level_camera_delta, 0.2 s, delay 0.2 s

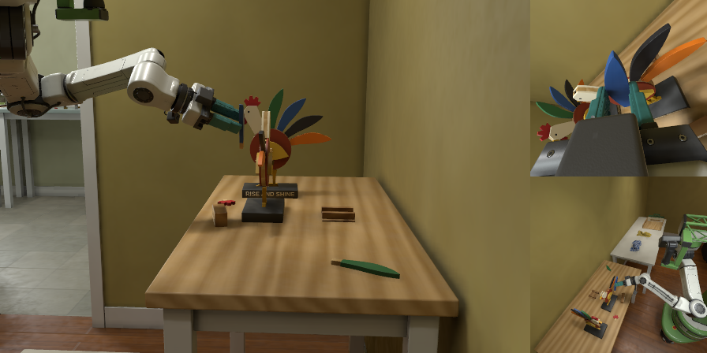R -68 132 1367, 89 39 25, -7 65 -76, 31. Base. Camera 1175, 0 19 98, 100 0 0

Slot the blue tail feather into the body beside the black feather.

R519502507501501493469 B500500500
